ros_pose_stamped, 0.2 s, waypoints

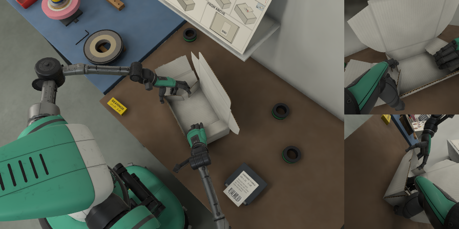R 465 -84 29, 33 -7 -94, 35 93 5, 58, tips 15 18 124, 21 93 125, 4 90 126, -12 92 121, -28 104 103. L 519 123 55, -18 -45 -88, -94 34 2, 96, tips -6 1 120, 24 -123 113, 2 -123 115, -11 -46 114, -26 -52 107. Base. Camera 235 -327 1183, 19 33 -92, 71 -70 -11
right_pose: {position: {x: 0.4653, y: -0.0844, z: 0.0294}, orientation: {x: 0.180, y: 0.969, z: -0.004, w: 0.169}}
right_gripper: {position: 0.0581}
right_thumb: {thumb_x: 0.0153, thumb_y: 0.0184, thumb_z: 0.1243}
right_index: {index_x: 0.0209, index_y: 0.0927, index_z: 0.1249}
right_middle: {middle_x: 0.0042, middle_y: 0.0903, middle_z: 0.1257}
right_ring: {ring_x: -0.0120, ring_y: 0.0919, ring_z: 0.1214}
right_little: {little_x: -0.0279, little_y: 0.1039, little_z: 0.1025}
left_pose: {position: {x: 0.5185, y: 0.1231, z: 0.0546}, orientation: {x: 0.557, y: -0.792, z: 0.133, w: 0.211}}
left_gripper: {position: 0.0960}
left_thumb: {thumb_x: -0.0061, thumb_y: 0.0007, thumb_z: 0.1204}
left_index: {index_x: 0.0235, index_y: -0.1234, index_z: 0.1129}
left_middle: {middle_x: 0.0023, middle_y: -0.1230, middle_z: 0.1146}
left_ring: {ring_x: -0.0106, ring_y: -0.0460, ring_z: 0.1139}
left_little: {little_x: -0.0258, little_y: -0.0522, little_z: 0.1069}
base: {forward: 0.0000, left: 0.0000, turn_left: 0.000}

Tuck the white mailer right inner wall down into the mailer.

right_pose: {position: {x: 0.4665, y: -0.0841, z: 0.0321}, orientation: {x: 0.180, y: 0.969, z: -0.003, w: 0.171}}
right_gripper: {position: 0.0430}
right_thumb: {thumb_x: 0.0153, thumb_y: 0.0304, thumb_z: 0.1223}
right_index: {index_x: 0.0211, index_y: 0.0903, index_z: 0.1253}
right_middle: {middle_x: 0.0042, middle_y: 0.0893, middle_z: 0.1257}
right_ring: {ring_x: -0.0122, ring_y: 0.0881, ring_z: 0.1212}
right_little: {little_x: -0.0279, little_y: 0.1038, little_z: 0.1026}
left_pose: {position: {x: 0.5184, y: 0.1223, z: 0.0533}, orientation: {x: 0.561, y: -0.788, z: 0.119, w: 0.223}}
left_thumb: {thumb_x: -0.0102, thumb_y: -0.0016, thumb_z: 0.1197}
left_index: {index_x: 0.0207, index_y: -0.1210, index_z: 0.1143}
left_middle: {middle_x: 0.0042, middle_y: -0.1239, middle_z: 0.1146}
left_ring: {ring_x: -0.0106, ring_y: -0.0410, ring_z: 0.1109}
left_little: {little_x: -0.0256, little_y: -0.0522, little_z: 0.1068}
